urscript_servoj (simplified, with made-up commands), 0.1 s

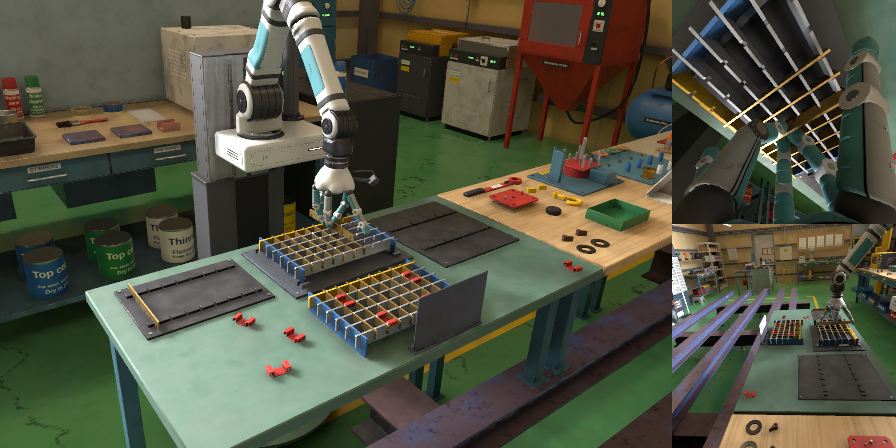R joints 3 19 123 -6 38 91, 493 -40 95, -1 -6 -100, 0 -100 6, 3, tips 0 -7 147, 102 -34 138, 7 8 148, -6 8 147, -95 -31 142. Torso joints 721. Base. Camera 1586 -851 703, -73 55 -41, 59 81 3
servoj([0.0592, 0.3400, 2.1392, -0.0970, 0.6660, 1.5871])
rq_move(251)
set_thumb([0.000, -0.007, 0.147])
set_index([0.102, -0.034, 0.138])
set_middle([0.007, 0.008, 0.148])
set_ring([-0.006, 0.008, 0.147])
set_little([-0.095, -0.031, 0.142])
set_torso([0.721])
set_base([0.000, 0.000, 0.0000])

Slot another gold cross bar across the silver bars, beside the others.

servoj([-0.0639, 0.3588, 2.1346, -0.0979, 0.6604, 1.7115])
rq_move(255)
set_thumb([0.000, -0.001, 0.144])
set_index([0.103, -0.034, 0.138])
set_middle([0.003, 0.004, 0.145])
set_ring([-0.003, 0.003, 0.144])
